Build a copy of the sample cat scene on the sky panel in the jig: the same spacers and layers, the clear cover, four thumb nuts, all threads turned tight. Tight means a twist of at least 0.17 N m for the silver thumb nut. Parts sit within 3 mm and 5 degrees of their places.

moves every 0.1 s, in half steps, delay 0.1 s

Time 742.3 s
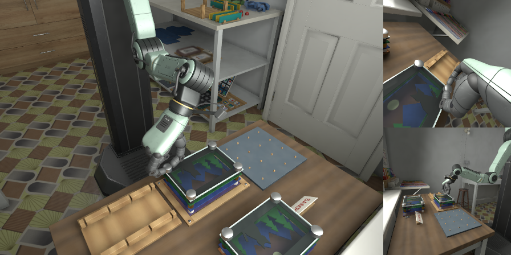C538 R484628367500600500426500433007t522537628i524575630m508552577r487551569e463585465

R499500502500530500500
R499500502500532500500
R499500504500534500500
R499500504502532501500
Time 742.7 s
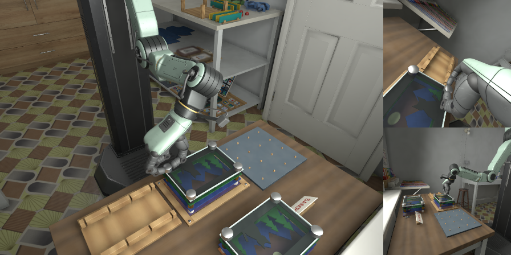C538 R484628366500600499412500452008t520537628i524575630m508554576r487552568e467582460

R499500504502528501500
R499500504500520500500
R498500506500510500500
hold
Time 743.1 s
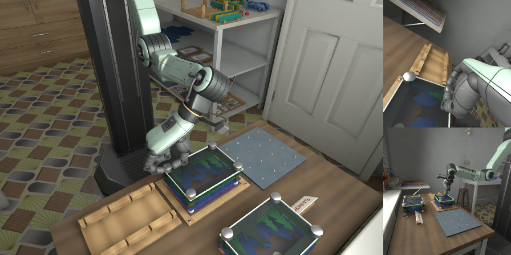C538 R485628366500600499406500467008t519537628i524575630m508554576r487552568e470578455

hold
hold
R500500500500500500500t506512496i502487494
hold
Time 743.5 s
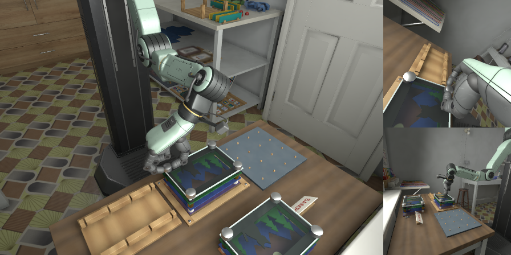C538 R484628366500600499405500467008t519537628i524575631m508554576r487552568e470578455

R499498504
hold
R499500504t503508497i501492496
R498500506t501502499i500498499
R498502508503504499500t500499500i500501500
hold
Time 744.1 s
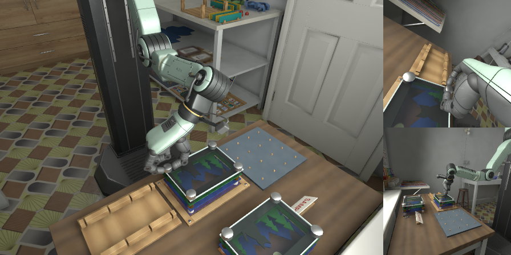C538 R485628366500600499406500467008t520537628i524575631m508554576r487552568e470578455

Rt499499500i500501500
Rt499499500i500501500
R498500499t499495501i499504499
Rt501493500i499506499m500499505r500498504
Rm500500507r500497507
